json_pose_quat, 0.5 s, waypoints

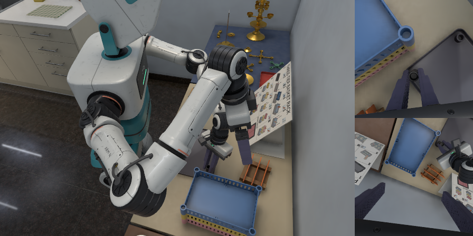R 456 -290 452, 26 1 -97, 0 100 1, 128. L 387 -158 78, -18 -17 -97, -70 72 0, 20. Base. Camera 316 -692 969, -6 68 -73, 100 3 -5
{"right": {"position": [0.456, -0.290, 0.452], "rotation": [0.131, 0.000, 0.991, 0.005], "gripper": 0.128}, "left": {"position": [0.387, -0.158, 0.078], "rotation": [0.116, 0.372, -0.920, 0.047], "gripper": 0.020}, "base": [0.000, 0.000, 0.000]}

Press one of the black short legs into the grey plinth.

{"left": {"position": [0.389, -0.155, 0.059], "rotation": [0.115, 0.371, -0.920, 0.047], "gripper": 0.000}}
